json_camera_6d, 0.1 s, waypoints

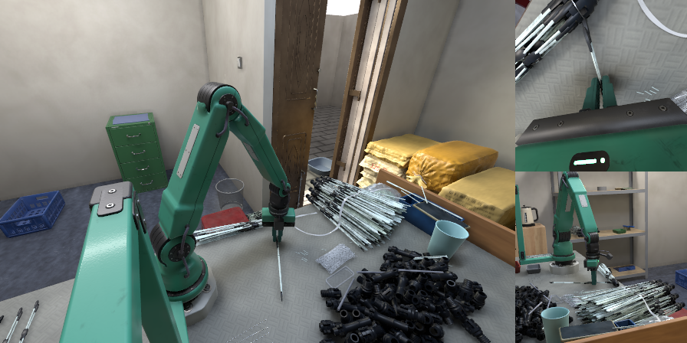R 71 242 804, 0 88 47, 100 1 -2, 7. Camera 615, 0 -88 -47
{"arm": {"position": [0.071, 0.242, 0.804], "rotation": [0.018, -0.472, 0.882, 1.000, 0.008, -0.016], "gripper": 0.007}}

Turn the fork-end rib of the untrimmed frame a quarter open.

{"arm": {"position": [0.080, 0.241, 0.805], "rotation": [-0.116, -0.468, 0.876, 0.993, -0.055, 0.103], "gripper": 0.004}}
